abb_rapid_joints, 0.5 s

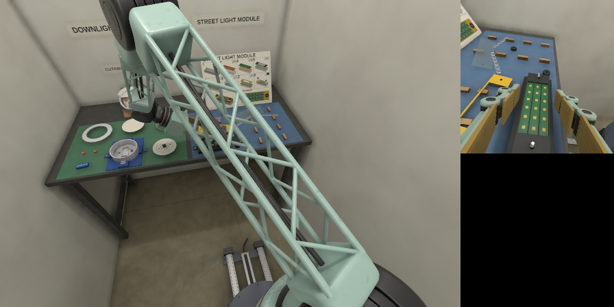R joints -27 59 90 -50 73 -28, 793 110 77, -1 -83 -56, -100 1 0, 73. Torso joints 147. Camera 57 194 755, 65 -14 -74, -21 -98 0
MoveAbsJ [-27.0,59.3,90.1,-50.1,73.4,-28.3], vmax, fine, tool0;
g_MoveTo 72.6;
Set_torso [147.2];

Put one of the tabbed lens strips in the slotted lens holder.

MoveAbsJ [-18.8,54.4,84.2,-36.2,58.9,-47.5], vmax, fine, tool0;
g_MoveTo 20.9;
